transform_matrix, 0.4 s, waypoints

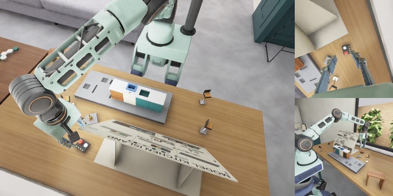R 642 -150 102, -2 1 -100, 98 -21 -2, 58. Base. Camera 760 115 679, -52 -10 -85, -29 96 6
matrix: 0.208 0.978 -0.022 0.642 0.978 -0.207 0.008 -0.150 0.003 -0.023 -1.000 0.102; gripper: 0.058
base: 0.000 0.000 0.000

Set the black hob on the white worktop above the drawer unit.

matrix: 0.217 0.976 -0.011 0.656 0.976 -0.217 0.006 -0.149 0.003 -0.012 -1.000 0.062
